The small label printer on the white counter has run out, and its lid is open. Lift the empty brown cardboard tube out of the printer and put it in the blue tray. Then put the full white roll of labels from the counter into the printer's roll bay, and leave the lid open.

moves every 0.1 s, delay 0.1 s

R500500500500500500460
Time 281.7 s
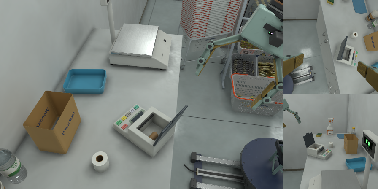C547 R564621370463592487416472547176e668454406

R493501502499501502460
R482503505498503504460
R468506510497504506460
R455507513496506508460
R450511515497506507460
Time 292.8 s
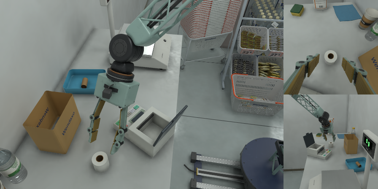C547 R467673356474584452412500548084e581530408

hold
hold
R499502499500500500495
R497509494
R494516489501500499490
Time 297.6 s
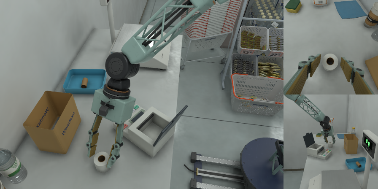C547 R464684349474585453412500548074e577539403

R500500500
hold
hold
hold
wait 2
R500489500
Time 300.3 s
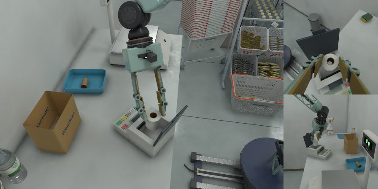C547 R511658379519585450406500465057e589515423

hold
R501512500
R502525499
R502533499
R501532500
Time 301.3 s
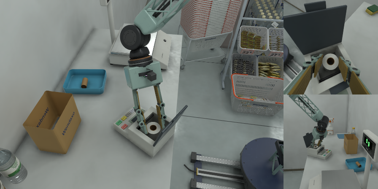C547 R511679379519585450406500465057e582527423

hold
R500500500
hold
R500500500500500500510
R500500500500500500508
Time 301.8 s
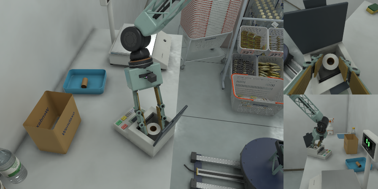C547 R511679379519585450406500465057e582527423

hold
hold
R500498500
R500489500
R500478500
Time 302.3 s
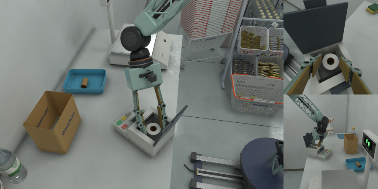C547 R511677379519585450406500465065e582526423

R500467505500500501500
R500461512499500502515
R504457520497501507500
R509458526496502511531
R513461532497504514500
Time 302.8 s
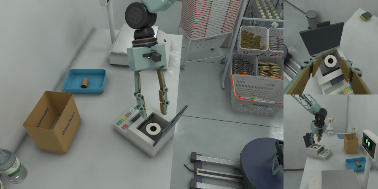C547 R513657387509585447406489467065e594507429

R512466538498505515540
R509472538500504514540
R506477534502503511540
R504485524503502507537
R502490516502502504500
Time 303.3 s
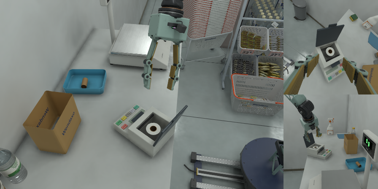C547 R518643405484583447410466474101e613487439

R500496507
R499499502501500500500
hold
hold
hold
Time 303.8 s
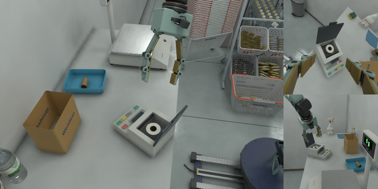C547 R518641407482584448410465475110e614486440

hold
hold
hold
hold
hold
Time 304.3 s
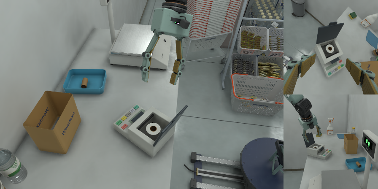C547 R518642407482584448410465475110e614486440

hold
hold
hold
hold
hold
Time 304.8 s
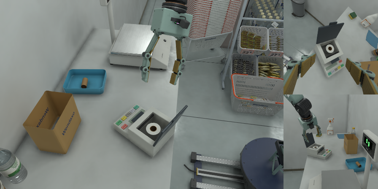C547 R518642407482584448410465475110e614486440

done
